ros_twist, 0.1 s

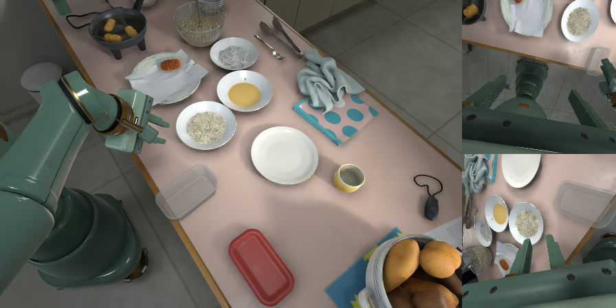R 458 -270 217, 51 7 -86, -68 -58 -45, 26. L 411 -23 423, 0 0 -100, 0 -100 0, 110. Camera 385 -633 697, 30 41 -86, 82 -58 1

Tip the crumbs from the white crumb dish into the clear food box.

right_twist: {linear: {x: 0.027, y: 0.079, z: -0.068}, angular: {x: 0.19, y: -0.23, z: -0.56}}
right_gripper: {position: 0.026}
left_twist: {linear: {x: 0.000, y: 0.000, z: 0.000}, angular: {x: 0.00, y: 0.00, z: 0.00}}
left_gripper: {position: 0.110}
